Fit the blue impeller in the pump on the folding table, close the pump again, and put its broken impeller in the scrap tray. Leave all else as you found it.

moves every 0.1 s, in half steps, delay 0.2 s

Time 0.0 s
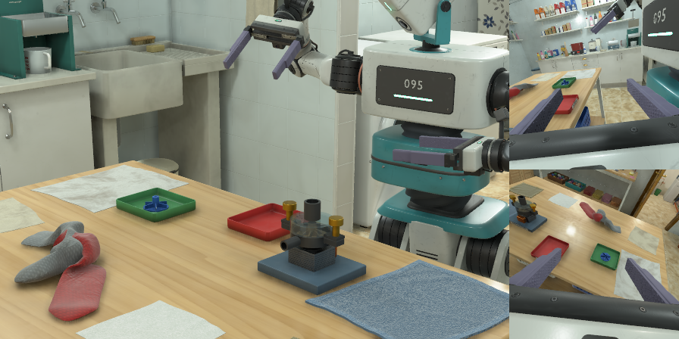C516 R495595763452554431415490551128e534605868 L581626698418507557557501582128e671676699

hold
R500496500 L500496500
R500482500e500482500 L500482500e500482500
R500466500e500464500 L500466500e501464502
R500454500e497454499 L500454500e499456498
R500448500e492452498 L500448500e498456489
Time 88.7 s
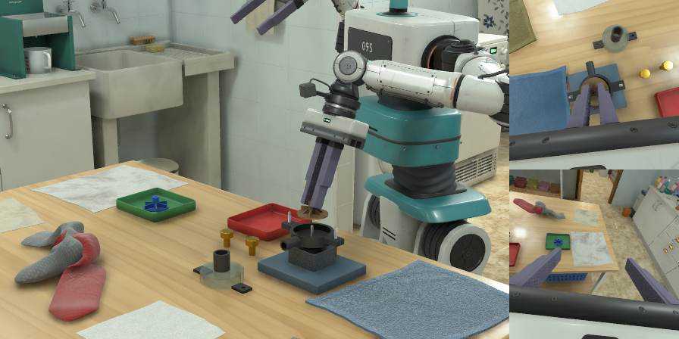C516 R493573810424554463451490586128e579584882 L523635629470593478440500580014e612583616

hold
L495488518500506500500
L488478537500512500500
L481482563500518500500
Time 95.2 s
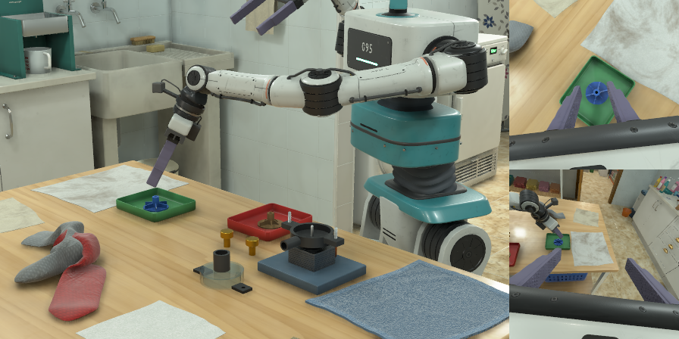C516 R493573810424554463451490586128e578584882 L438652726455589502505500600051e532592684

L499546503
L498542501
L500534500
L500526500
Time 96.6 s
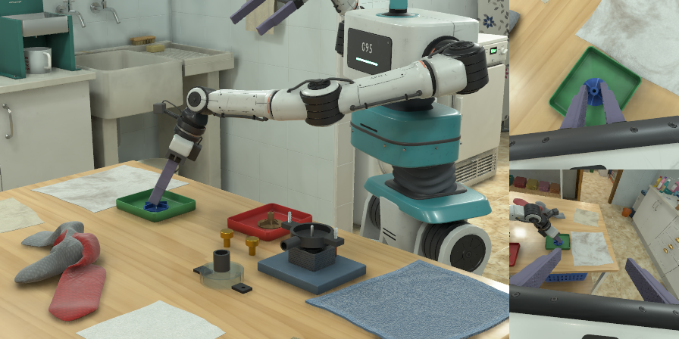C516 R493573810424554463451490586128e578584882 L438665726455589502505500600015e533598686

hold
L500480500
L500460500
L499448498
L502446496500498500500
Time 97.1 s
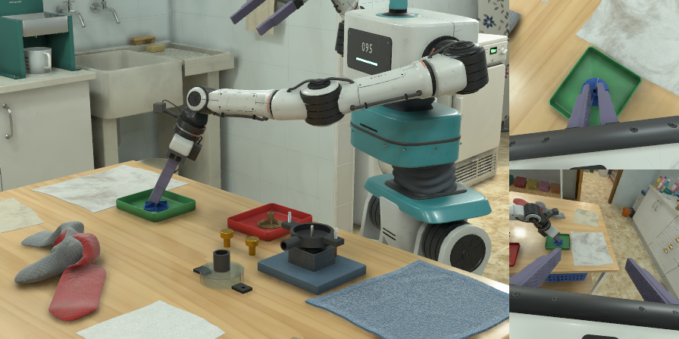C516 R493573810424554463451490586128e578584882 L438663726454589502505500600014e533598686

L517444479500494500500
L538446459500490500500
L555454438502486499500
L565464424502484499500
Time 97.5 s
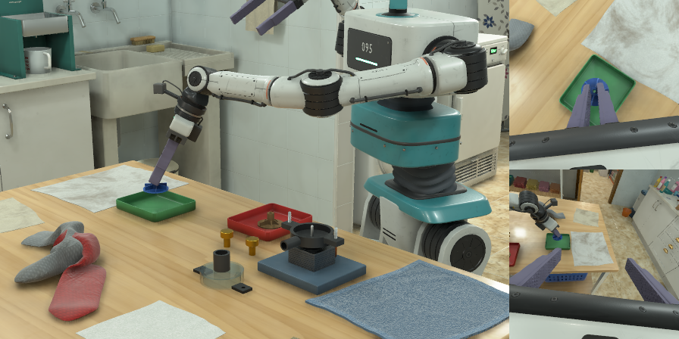C516 R493573810424554463451490586128e578584882 L439651724454589501503500600014e532592681

L571472418499482498500
L574476416499482498500
L575480417501484497500
L574484416501484497500
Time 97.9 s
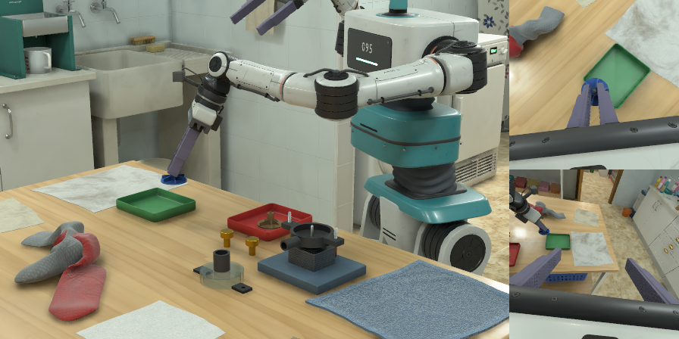C516 R493573810424554463450490586128e578584882 L452643709454589496491500600014e538589661

L574486416499482498500
L574488416499482498500
L576490415501482497500
L576490415501482497500
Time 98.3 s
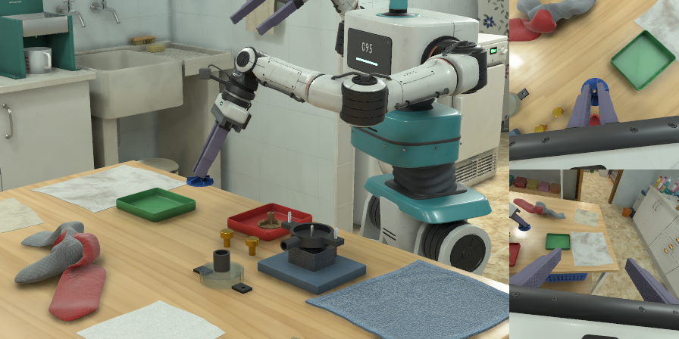C516 R493573810424554463450490586128e578584882 L468638691455589490479500598014e550588643

L576492415499482498500
L576494415499482498500e579490449
L577494416501484497500
L577494416501484497500
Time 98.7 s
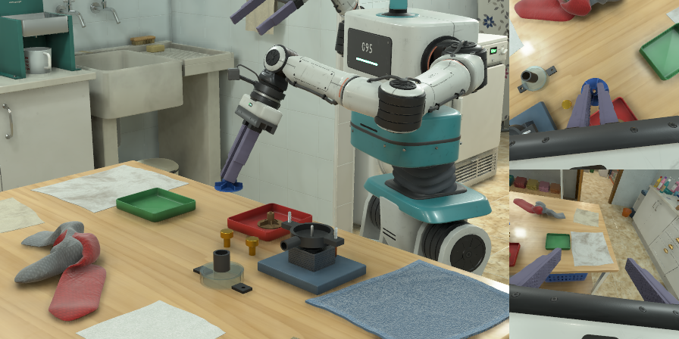C516 R493573810424554463450490586128e578584882 L484636672456589485466500594014e565588629

L574496416499482498500
L574498416499482498500
L575500417499484498500
L573500419500484500500
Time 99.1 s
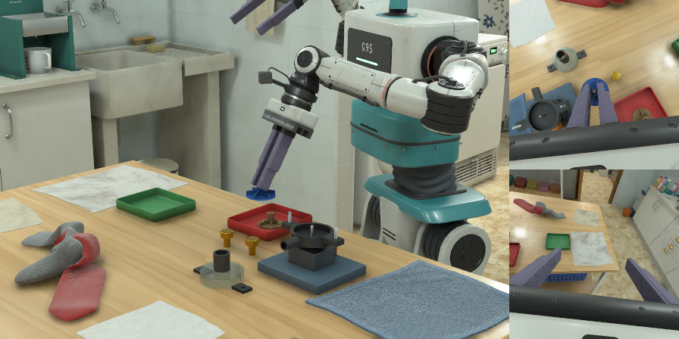C516 R493573810424554463450490586128e578584882 L500634654459589479455500589014e585586620

L566502426500484500500
L558504436499486498500
L541506454499490498500
L526508471500494500500
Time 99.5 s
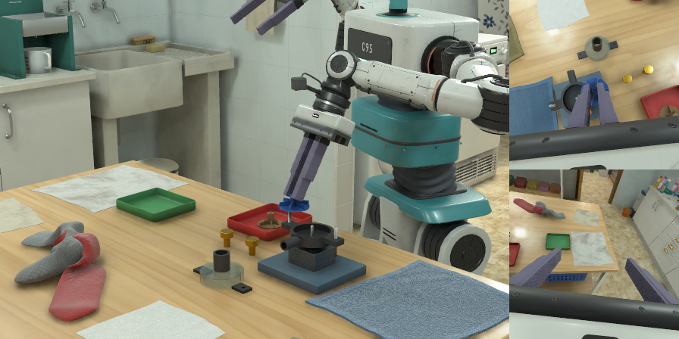C516 R493573810424554463450490586128e578584882 L516635636462589475444500583014e606585616

L512508485
hold
L500500500
hold
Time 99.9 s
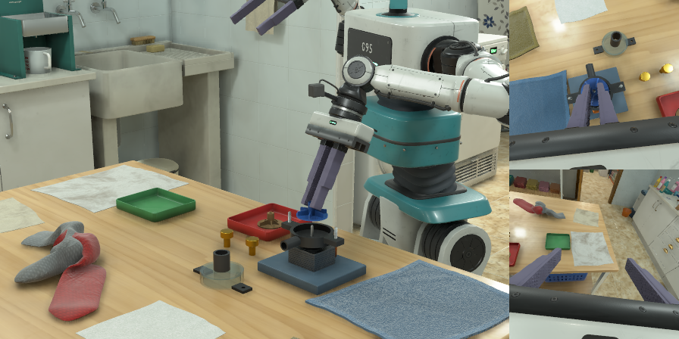C516 R493573810424554463451490586128e578584882 L522636629463589473440500580014e615584616

hold
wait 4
L498514501
L498526501
L500528500
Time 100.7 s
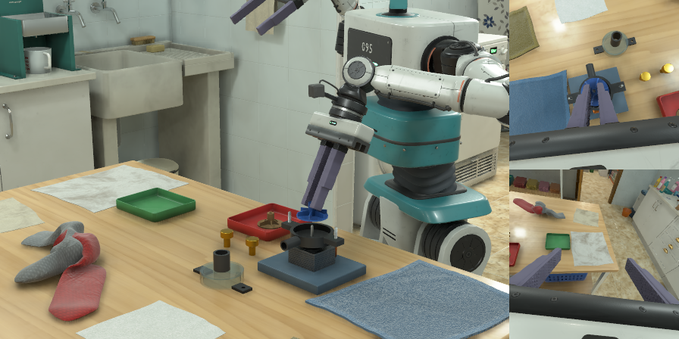C516 R493573810424554463451490586128e578584882 L522637629463589473440500580014e615585616

L500524500
L502520499
L500522500
L500530500
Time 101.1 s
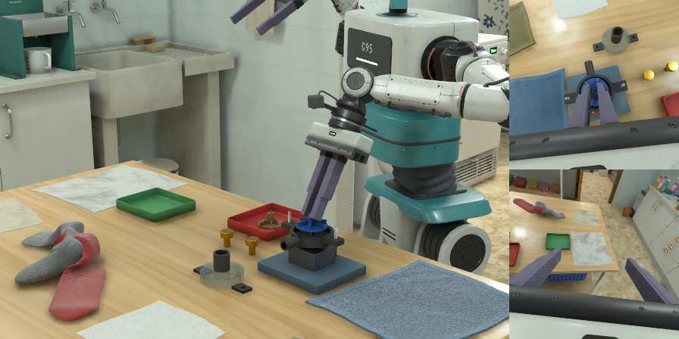C516 R493573810424554463451490586128e578584882 L522641629463589472440500580014e615586617

L500530500
L500530500
L500530500
L500530500
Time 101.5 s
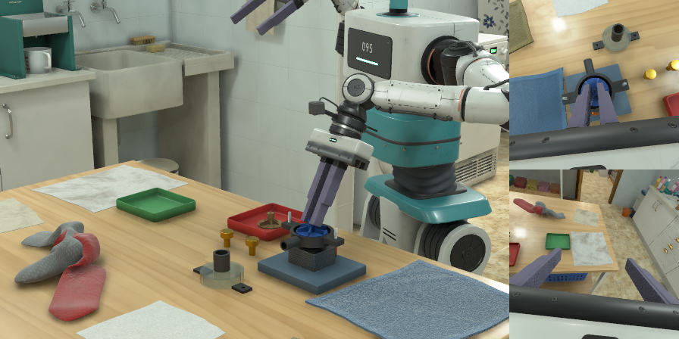C516 R493573810424554463451490586128e578584882 L522645629463588472440500580014e616586617

L500530500
hold
hold
L500520500
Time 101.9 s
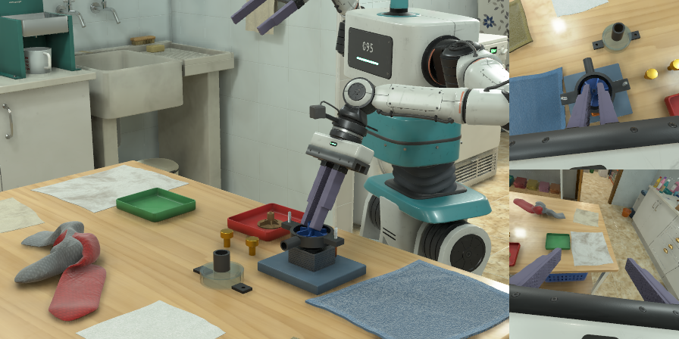C516 R493573811424554463451490586128e578584882 L522646629462588471440500580014e616587617

L500510500
L500502500
L500496500
L500494500
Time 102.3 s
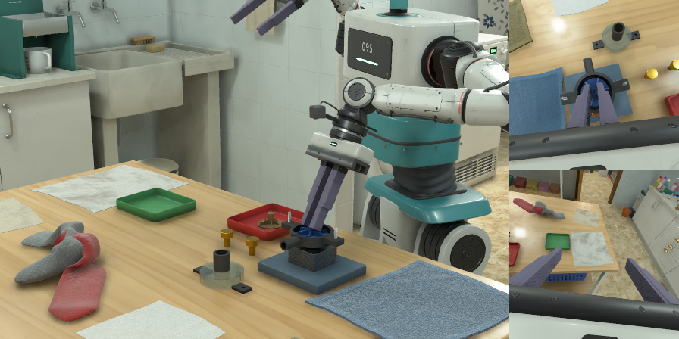C516 R493573810424554463451490586128e578584882 L522646629462588472440500580014e616587617

hold
hold
L500500500
hold
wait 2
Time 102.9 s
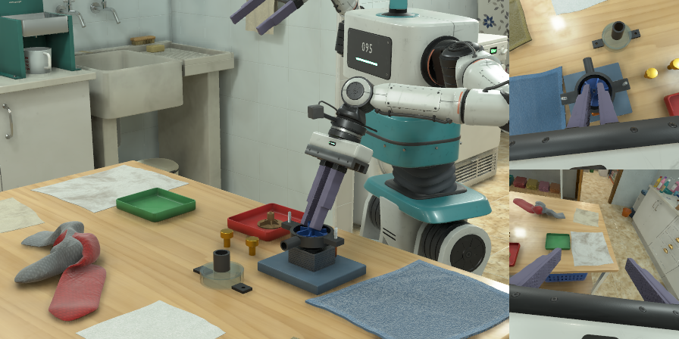C516 R493573810424554463451490586128e578584882 L522646629463589473440500580014e616587617

L500500500500500500520
hold
hold
hold
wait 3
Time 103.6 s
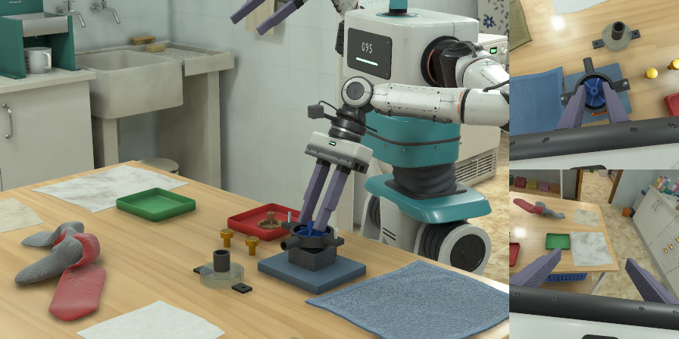C516 R493573810424554463451490586128e578584882 L522646629463589473440500580034e616587617

hold
L498478501
L490460499500500500508
L465466494502500499500
L437486488501502497516
L412506483501502497500
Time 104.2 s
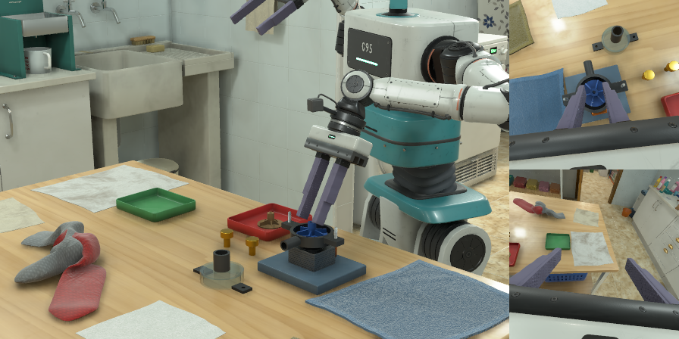C516 R493573810424554463451490586128e578584882 L521641629463589473440500580034e612586616

L400520482502502499522
L397528481502502499500
L399532480500502500500
L408532484500502500500e423512522
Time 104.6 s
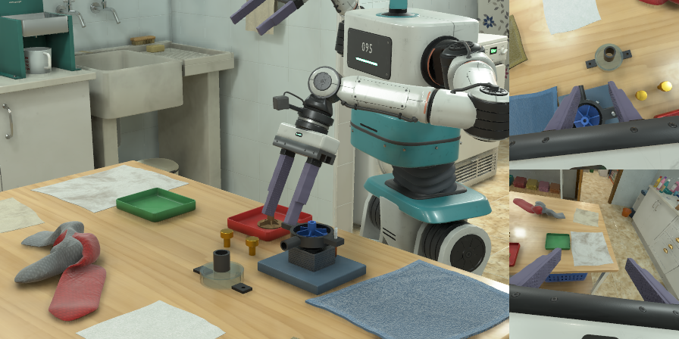C516 R493573810424554463451490586128e578584882 L504642626465590474441500581056e598589617

L421528485500504500500e433506522
L440518489
L461510492
L482506495
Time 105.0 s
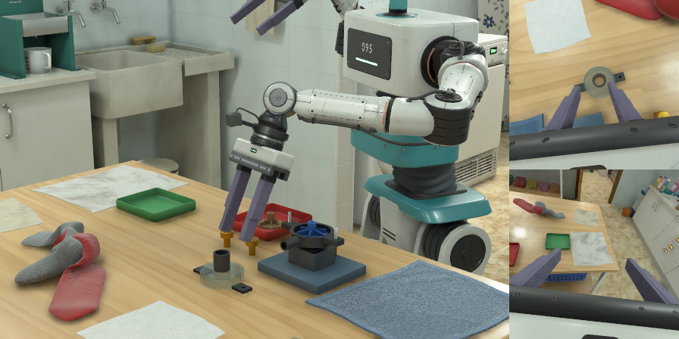C516 R493573810424554463451490586128e578584882 L482649622466591476443500582056e578592623

L493502497
hold
hold
L500518500500500500492
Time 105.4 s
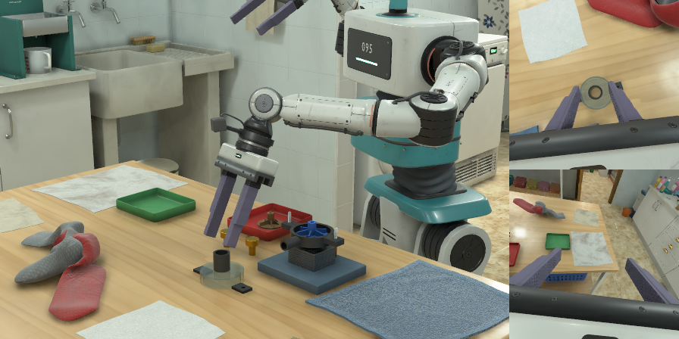C516 R493573810424554463451490586128e578584882 L479650622465591476443500582056e576593624

L500538500
L500546500
L500542500
L500536500
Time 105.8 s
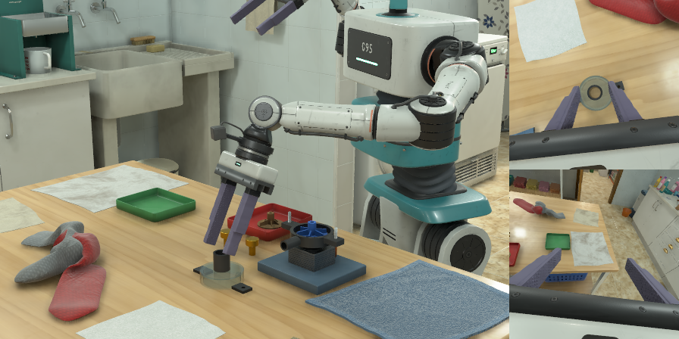C516 R493573810424554463451490586128e578584882 L479655622465591476443500582050e576594624

L501530502
L500516500
hold
hold
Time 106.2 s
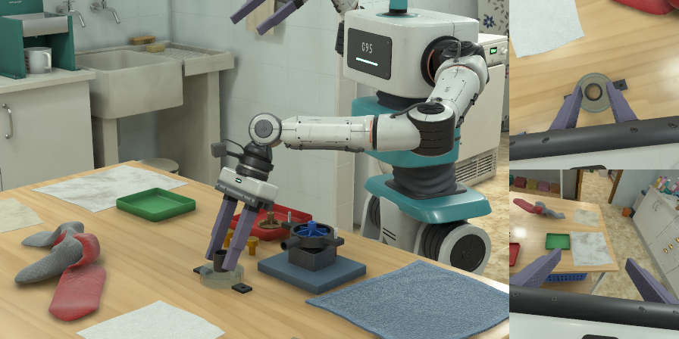C516 R493573810424554463451490586128e578584882 L479662622465591476443500582048e576598625

L502500499500500500476
hold
hold
hold
hold
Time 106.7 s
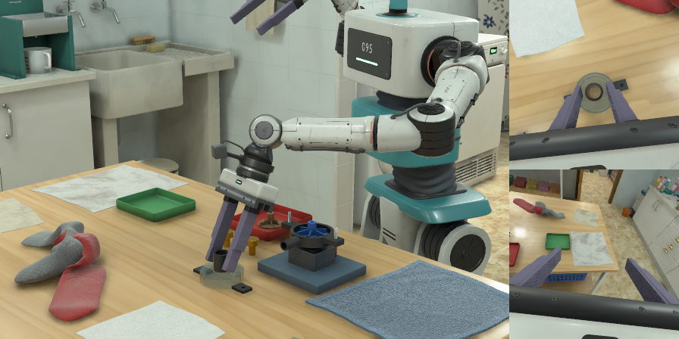C516 R493573810424554463451490586128e578584882 L479662622465591476443500582047e577598625

hold
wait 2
L500476500500500500490
L504450502
L518426505
